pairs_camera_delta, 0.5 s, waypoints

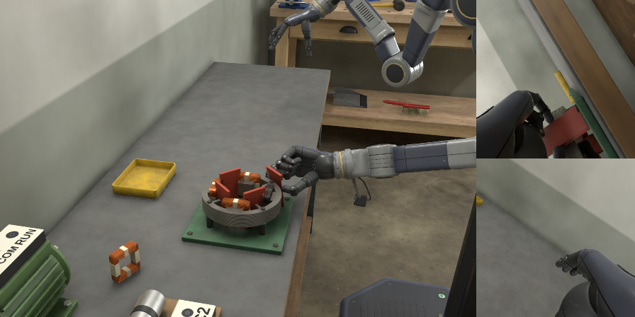R 161 -333 1509, -18 93 31, -98 -19 0, 96, tips 15 -12 123, 21 106 124, 4 106 125, -13 107 122, -28 104 102. L 76 58 1055, -83 40 -40, 54 38 -75, 22, tips 16 -21 107, 17 -72 108, 6 -45 65, -10 -42 57, -22 -41 52. Base. Camera 1394, 1 -89 -46

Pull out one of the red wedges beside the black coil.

R: position x=+0 y=+0 z=+0 | L: position x=+0 y=+1 z=+1 rotation rx=-0.1 ry=+0.3 rz=-0.5 grip=+10 thumb thumb_x=+0 thumb_y=+7 thumb_z=+2 index index_x=-1 index_y=-8 index_z=+2 middle middle_x=+0 middle_y=+1 middle_z=+4 ring ring_x=+0 ring_y=+0 ring_z=+2 little little_x=+0 little_y=+0 little_z=+3 | base forward=+0 left=+0 turn_left=+0.0
